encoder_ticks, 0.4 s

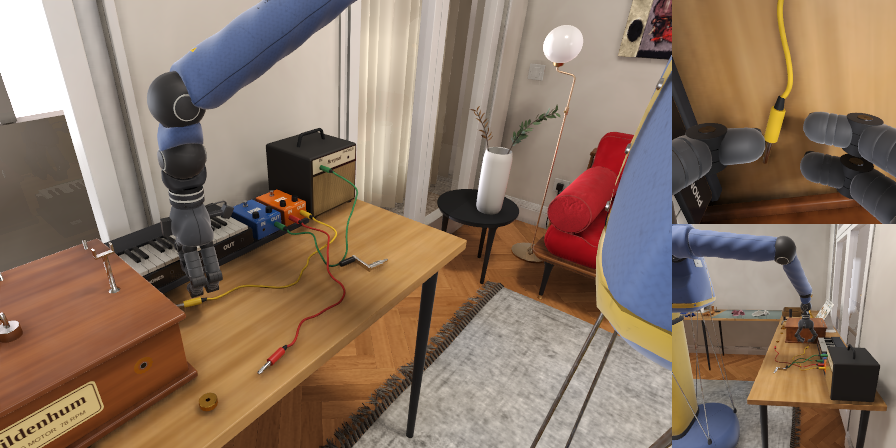R joints 89 7 -121 79 -56 3 3, 810 79 837, 4 4 -100, -94 34 -2, 24, tips 0 -24 159, 15 22 160, -15 23 160. Torso joints 836. Base. Camera 172 487 1355, 52 -71 -48, -81 -59 0
3055,2124,670,2942,1410,2079,2087,24,0,-24,159,15,22,160,-15,23,160,836,0,0,2048

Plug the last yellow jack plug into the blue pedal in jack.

3047,2123,675,2932,1405,2076,2110,25,0,-24,159,15,23,160,-15,24,160,836,0,0,2048
